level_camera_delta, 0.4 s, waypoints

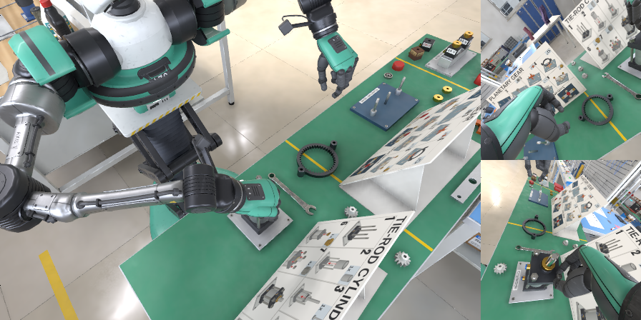R -6 582 311, -5 99 15, 97 1 25, 1, tips 15 35 124, 16 58 125, 6 44 72, -10 40 63, -21 40 57. L 194 521 607, 1 100 -1, -58 1 81, 11, tips 15 -28 124, 15 -65 125, 6 -43 74, -10 -40 66, -22 -39 59. Base. Camera 733, -6 80 60, 100 8 0

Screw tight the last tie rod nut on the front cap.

R499501500498579501499t502515495i502486495m500500495r500500495l500500497 L500500500t500500500i500500500m500500499r500500500l500500500 B500500500
